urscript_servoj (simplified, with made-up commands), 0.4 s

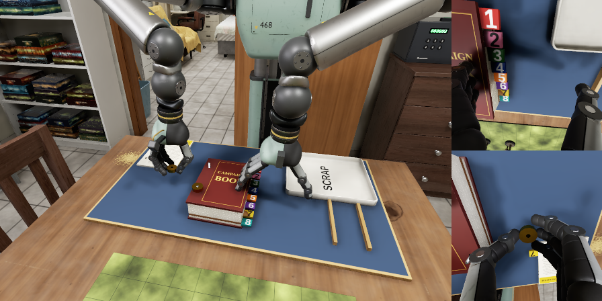R joints 105 45 -126 114 -67 -3 -111, 458 -271 78, 0 -8 -100, -6 -100 8, 22, tips 0 -19 146, 23 15 146, 0 21 147, -23 13 146. L joints 98 10 -118 94 -60 6 81, 496 2 72, 0 -6 -100, 6 100 -6, 126, tips 0 84 140, 23 -83 141, 0 -83 141, -23 -83 141. Torso joints 715. Base. Camera 1013 -24 506, -83 -15 -54, -17 99 -1
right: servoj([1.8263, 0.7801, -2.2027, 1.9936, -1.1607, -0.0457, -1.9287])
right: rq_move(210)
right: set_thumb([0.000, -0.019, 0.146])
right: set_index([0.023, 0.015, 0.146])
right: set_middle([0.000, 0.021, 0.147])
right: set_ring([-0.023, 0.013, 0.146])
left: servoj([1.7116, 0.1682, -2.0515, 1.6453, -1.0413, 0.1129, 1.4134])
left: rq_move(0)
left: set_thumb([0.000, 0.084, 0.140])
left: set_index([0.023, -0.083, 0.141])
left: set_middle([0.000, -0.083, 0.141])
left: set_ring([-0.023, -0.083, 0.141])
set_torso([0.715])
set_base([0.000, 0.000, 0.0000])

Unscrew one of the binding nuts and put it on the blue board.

right: servoj([1.6594, 0.7819, -2.1369, 1.9126, -1.1436, -0.1398, -1.9884])
right: rq_move(241)
right: set_thumb([0.000, -0.015, 0.144])
right: set_middle([0.000, 0.015, 0.145])
right: set_ring([-0.023, 0.014, 0.146])
left: servoj([1.7029, 0.1146, -2.0755, 1.6058, -1.0823, 0.1164, 1.4301])
left: set_index([0.023, -0.074, 0.146])
left: set_middle([0.000, -0.073, 0.145])
left: set_ring([-0.023, -0.074, 0.146])
set_base([0.000, 0.000, -0.0001])
